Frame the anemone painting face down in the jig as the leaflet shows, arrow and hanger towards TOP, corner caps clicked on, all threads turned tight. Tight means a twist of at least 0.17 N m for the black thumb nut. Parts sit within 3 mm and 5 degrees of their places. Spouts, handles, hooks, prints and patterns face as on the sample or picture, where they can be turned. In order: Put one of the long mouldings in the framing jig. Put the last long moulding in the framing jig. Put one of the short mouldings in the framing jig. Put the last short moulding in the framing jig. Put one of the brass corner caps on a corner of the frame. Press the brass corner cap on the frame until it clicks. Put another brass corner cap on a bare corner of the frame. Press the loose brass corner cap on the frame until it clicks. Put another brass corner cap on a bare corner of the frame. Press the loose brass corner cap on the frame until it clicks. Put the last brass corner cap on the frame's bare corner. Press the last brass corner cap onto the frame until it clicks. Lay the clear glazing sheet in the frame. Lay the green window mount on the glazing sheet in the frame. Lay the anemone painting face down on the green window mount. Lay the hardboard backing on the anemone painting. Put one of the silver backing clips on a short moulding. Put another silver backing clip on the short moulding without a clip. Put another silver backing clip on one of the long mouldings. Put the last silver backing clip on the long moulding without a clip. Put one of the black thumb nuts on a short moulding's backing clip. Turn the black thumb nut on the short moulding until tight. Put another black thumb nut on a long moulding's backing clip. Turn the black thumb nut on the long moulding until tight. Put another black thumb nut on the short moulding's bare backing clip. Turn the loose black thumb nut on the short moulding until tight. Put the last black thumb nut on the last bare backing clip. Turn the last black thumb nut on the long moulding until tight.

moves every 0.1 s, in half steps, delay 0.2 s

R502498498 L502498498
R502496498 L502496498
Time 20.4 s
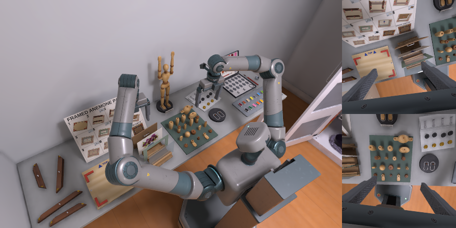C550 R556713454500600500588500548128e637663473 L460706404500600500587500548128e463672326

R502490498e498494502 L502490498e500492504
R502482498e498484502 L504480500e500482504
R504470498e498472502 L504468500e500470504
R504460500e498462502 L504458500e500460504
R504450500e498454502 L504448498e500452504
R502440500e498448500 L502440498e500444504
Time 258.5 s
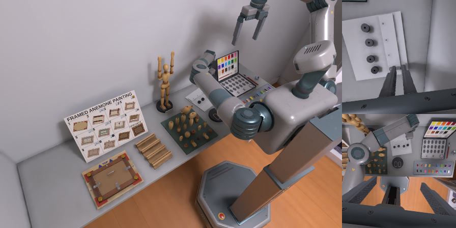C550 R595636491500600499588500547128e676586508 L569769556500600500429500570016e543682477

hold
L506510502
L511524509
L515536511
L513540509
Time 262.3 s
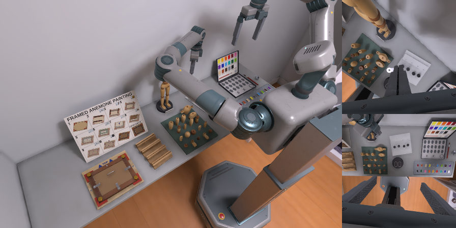C550 R595636491500600499588500547128e676587508 L536706515500600501513499599002e495645439

L410472389498550502500e442508391
L407490383498550500500e441516379
L405496381498548500500
L405498381498548500500
L407498381498548500500
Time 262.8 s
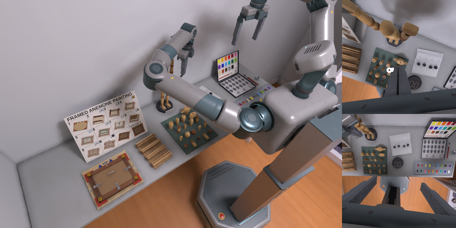C550 R595636491500600499588500547128e676586508 L520696495500600501545500589002e484642418

L407498383498548500500
L407498383498548500500
L407498381500548502500
L405498381500548502500
L407498381500550502500e495520375
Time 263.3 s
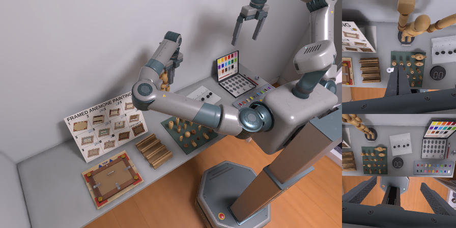C550 R594636491500600500588500547128e676586509 L501696472501600500571499570002e476647392

L407498381498550502500
L407496383498550500500
L407498383498548500500
L405498383500548500500
L407500381500548502500
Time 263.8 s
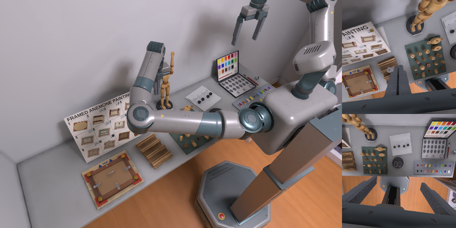C550 R594636491500600500588500547128e676587508 L482696449500600500590500543002e475652367

L407506383500550502500
L410518385498550502500
L418546396498550502500
L427576406498550502500
L434596415500550502500
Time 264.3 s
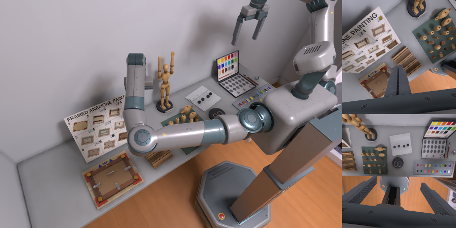C550 R594636491500600500588500547128e676587508 L463697426501600501599499512002e478658347

L438606419500550502500
L438608419500548502500
L438610419500548502500
L438610419500548502500
L436610419500550502500
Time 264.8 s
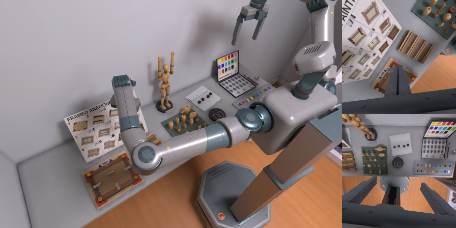C550 R594636491500600500588500547128e676587509 L450715409501600500598499478002e484663333

L436610419500550502500
L438610421502550502500
L438610419502548502500
L438608421502548502500
L438606421500548502500
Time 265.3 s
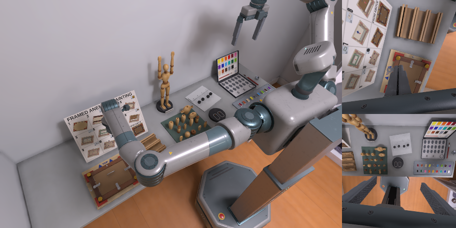C550 R594636491500600500588500547128e676587509 L437737393501600500585499448002e487665325

L441602425500546502500
L451586436500540502500
L462566449500530502500
L476540466500520502500
hold
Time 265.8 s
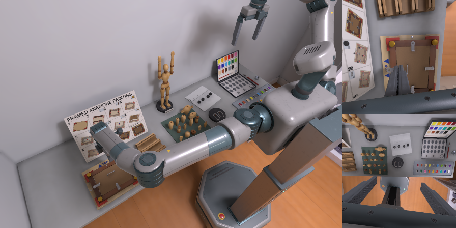C550 R594636491500600500588500547128e676587509 L425758379501600500565499424002e487666326

L496504494
hold
L502498500500500502500
hold
hold
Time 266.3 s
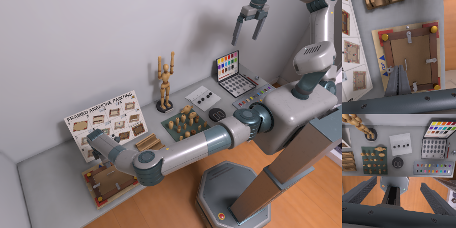C550 R595636491500600500588500547128e676587509 L422764375501600500558500419002e486666327

L496512496
L492528493
L490540493
L494540496
L498536498
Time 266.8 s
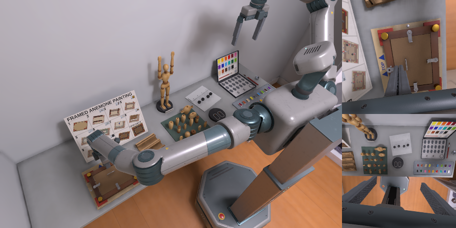C550 R595636491500600500588500547128e676587509 L421766374500600500558500419002e486666328

L502530498
L504522500
hold
hold
hold
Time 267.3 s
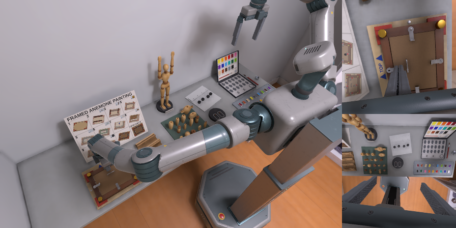C550 R595636491500600500588500547128e676587509 L420773374500600500558500419002e484668331

hold
L500500504
L497498508
L496498504
L494498498
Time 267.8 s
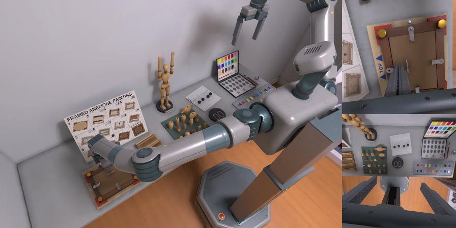C550 R595636491500600500588500547128e676587509 L420773374500600500558500419002e484668331

L499500492
L505500488
L511500491
L516500495
L514500503
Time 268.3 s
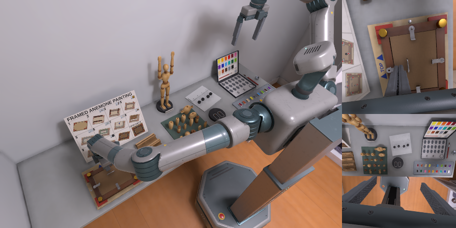C550 R595636491500600499588500547128e676587509 L420773374500600501558501419002e484668332

L509500509
L501500512
L493500510
L490500503
L492498493
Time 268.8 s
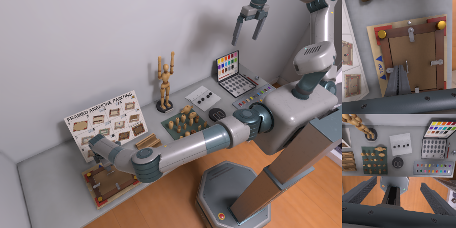C550 R595636491500600500588500547128e676587509 L421773374500600500559500419002e485668331

L496496494
L504496496
L506498498
L506500498
hold
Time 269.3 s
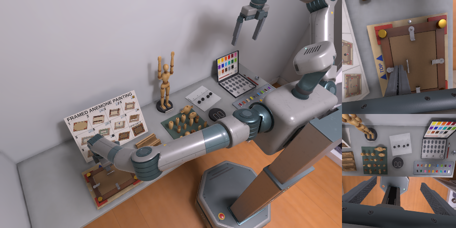C550 R595636491500600500588500547128e676587509 L420773374500600500558500419002e484668332

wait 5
L504496500
hold
hold
hold
L504502500
L504506500
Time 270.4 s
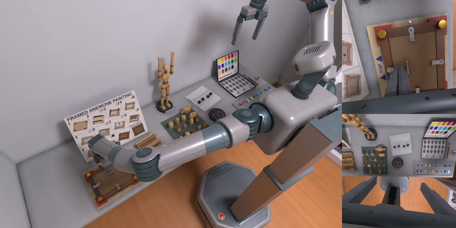C550 R594636491500600500588500547128e676587509 L420774374500600500558500419002e484668331

L504508500
L502504500500500500512
hold
hold
hold
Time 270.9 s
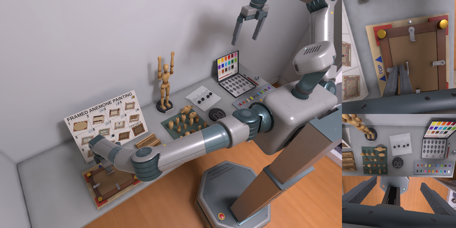C550 R594636491500600500588500547128e676587509 L421775374500600500558500419014e484668332

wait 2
L502472500
L506446502500498500508
L519414515500490500500
L536398533500480500514
L554392552500468500500
L569396565500460500504
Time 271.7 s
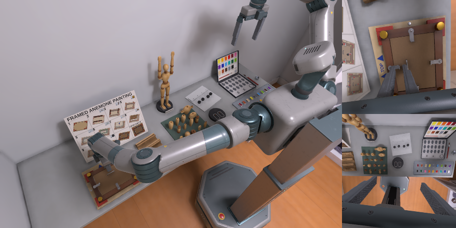C550 R594636491501600500588500547128e676587509 L421769375500600500559500420022e485667330

L584414579500454500500
L594434589500452500500
L603458598500454498500
L607478602500454498500
L608490604500454498500
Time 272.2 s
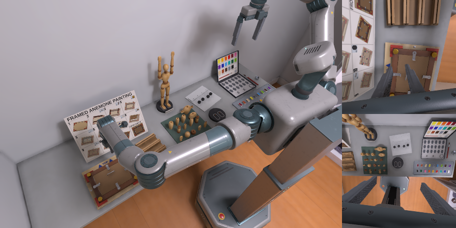C550 R595636491501600500588500547128e676587509 L434751388499600500578501437036e488664324

L608496606500454500500
L610496607500454500500
L610496607502454498500
L610496605502454498500
L610498605502454498500e468510580
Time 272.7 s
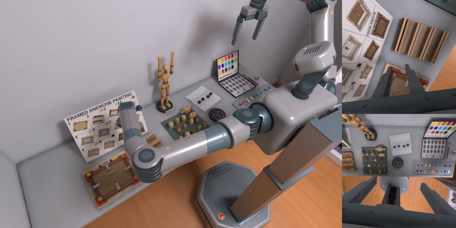C550 R594636491501600500588500547128e676587509 L454749408499600500593501464036e485665331

L608498604500454498500e467508592
L608498606500454500500e466508600
L608498606500454500500e470508608
L608498606500456500500e473510618
L608496604500456500500e477508621
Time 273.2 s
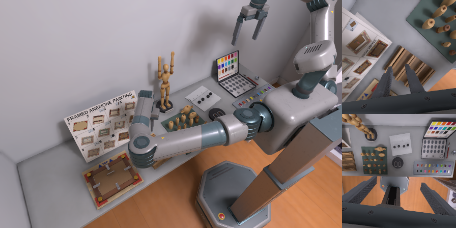C550 R594636491501600500588500547128e676586509 L474749429500600500600500494036e479667346

L610496605500456498500
L610496605502454498500
L610496607502454498500
L610498607502454500500
L610498605500454500500e509514645
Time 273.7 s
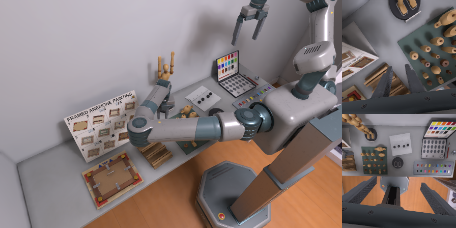C550 R594636491500600500588500547128e676587508 L495748450500600500597500524036e474669369

L608498604500454500500e519512650
L608498604500454500500e527508650
L608498606502454500500e533510645
L610498607502456500500e541512644
L610496607502456500500e551510644
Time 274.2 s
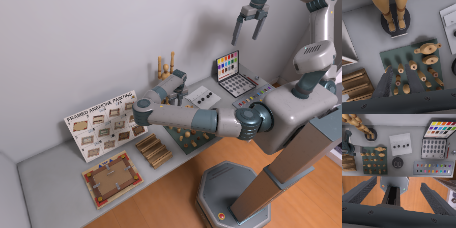C550 R594636491500600500588500547128e676586508 L515749471500600499585501552036e476671397

L610498605502456500500
L608506604502454500500
L607518602502452500500
L603540598502452498500
L595560593502452498500
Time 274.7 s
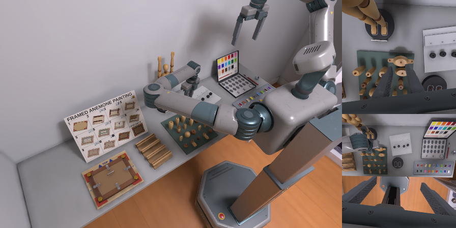C550 R594636491501600500588500547128e676587508 L536749492499600500566501576036e485673425

L586580583502454500500e579554592
L575588572502456500500
L562582557502464500500
L547566544502472500500
L528542526502482500500
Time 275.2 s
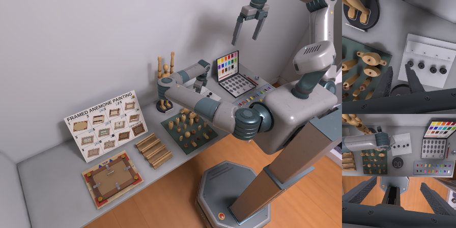C550 R595636491500600500588500547128e676587508 L554760511500600499538501592036e500682446

hold
L506508502
hold
hold
hold
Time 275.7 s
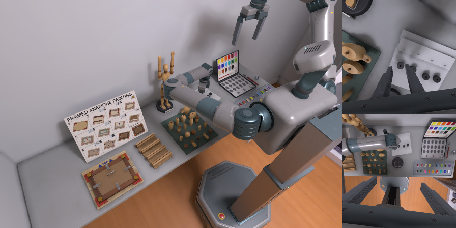C550 R595636491500600500588500547128e676587508 L560769517500600500526500597036e507688452

hold
hold
hold
L498498498
hold
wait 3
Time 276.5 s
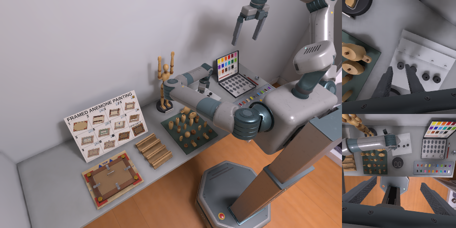C550 R595636491500600500588500547128e676587508 L559769516500600500526500597036e506688451

L506520502
L508542505
L508554505
L506552504
L504534502
hold
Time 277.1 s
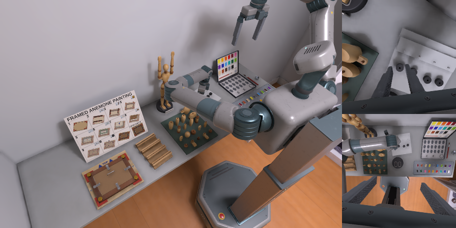C550 R595636491500600500588500547128e676587508 L560775517500600500526500597036e508691452

hold
hold
L502498498500500500464
hold
hold
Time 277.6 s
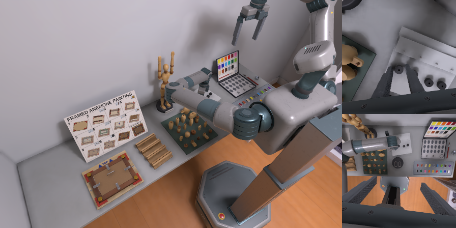C550 R595636491500600500588500547128e676587508 L560779518500600500526500597031e509694452

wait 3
L500472498
L500444498e492464505
L500406500
L500378498
L500358498
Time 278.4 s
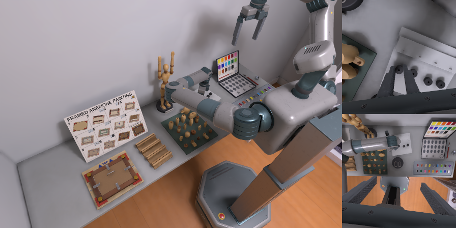C550 R595636491500600499588500547128e676587508 L560776518500600500526500597023e508692452

L495356492500498500500
L474382468498488500500e465432479
L449416438498476500500
L423454410498464500500
L406478395500456500500
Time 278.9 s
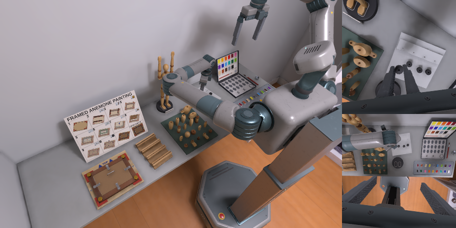C550 R595636491500600499588500547128e676587508 L559751517500600501525499597023e504679452

L398492386500452500500
L396498384498452500500
L398500384498452500500e428498368
L398500384498450500500e434494363
L398500384498450500500e442494359
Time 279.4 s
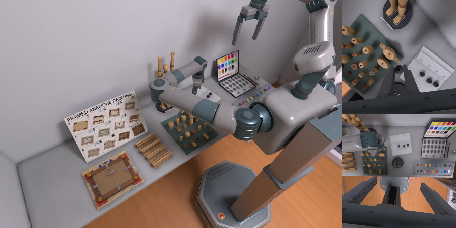C550 R594636491500600500588500547128e676587508 L542746498500600501497499600023e488675431

L398500384498450500500e449494354
L398500384500452500500e457494348
L398500384500452500500e467492349
L398500384500452502500e475490348
L398500384498450502500e483488348
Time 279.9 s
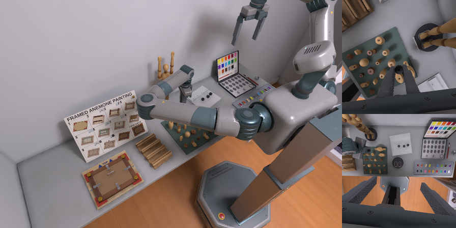C550 R594636491500600500588500547128e676587508 L522746475500600500464500593023e477674403

L398500384498450500500e493486351
L398500384498450500500e501486352
L398498384500452500500e509480352
L396498384500452502500
L396498384500452502500
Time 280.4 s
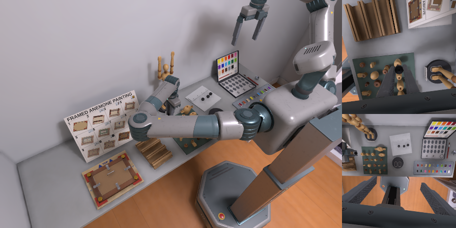C550 R594636491500600500588500547128e676587508 L502747453501600500436500577023e474672372

L398500384500450502500
L398500384498450500500
L398500384498450500500
L398498384500452500500
L398498384500452502500
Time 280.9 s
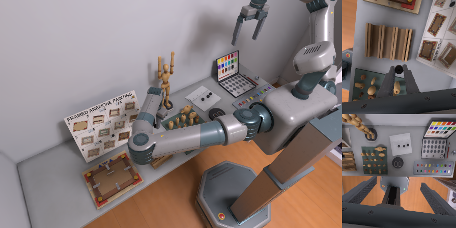C550 R594636491500600500588500547128e676587508 L482747430500600500414500551023e479668345

L396498384500452502500
L398498384500450502500
L398498384500450502500
L398500384500450502500
L396500384498452502500e523494458
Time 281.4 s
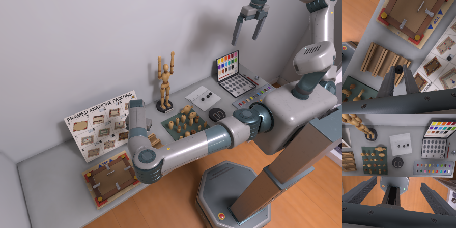C550 R594636491500600500588500547128e676587508 L462747407501600500402501521023e486664327

L396498384498452502500e518498469
L396498384498452502500e516502475
L398498384500450502500
L398498384500450502500
L398500384500450502500
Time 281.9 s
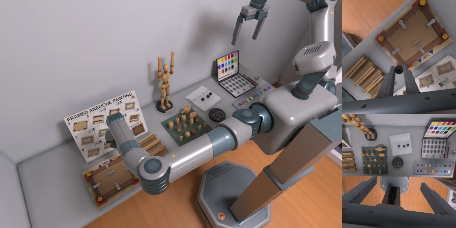C550 R594636491500600500588500547128e676587509 L441748385501600500401501488023e492662318

L398506386500450502500
L400514388500450502500
L407538397498452502500
L419558408498454502500
L437566427498460502500
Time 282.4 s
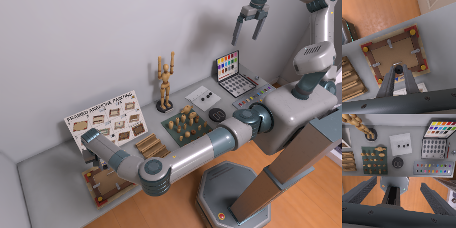C550 R594636491500600500588500547128e676587509 L421749362501600501411501455023e492662318

L454558446498468502500
L472538468
L487520483500490502500
hold
L502500498500498502500
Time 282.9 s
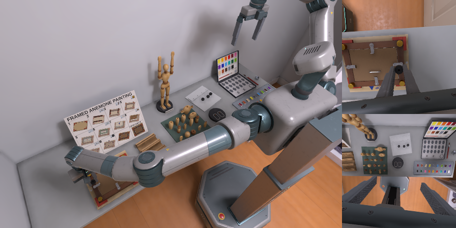C550 R594636491500600500588500547128e676587509 L409760348501600500425501434023e487665327

hold
hold
hold
L498512504
L493530510
